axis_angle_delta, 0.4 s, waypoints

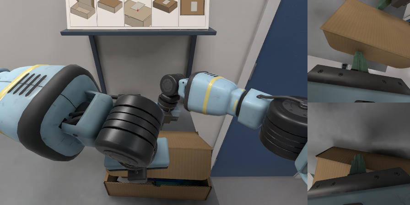R 598 -10 69, -9 27 -96, 22 -93 -29, 0. L 385 31 174, 34 1 -94, 5 -100 0, 0. Base. Head 0 36. Camera 181 0 511, 81 0 -59, 0 -100 0

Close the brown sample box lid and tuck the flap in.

right position: -1.0 0.3 -0.1; rotation: 0.00 0.71 0.71 1.4; gripper: 0.5
left position: -0.1 -0.2 -0.8; rotation: 0.04 0.09 1.00 0.7; gripper: 0.5
base: 0.0 0.0 0.0
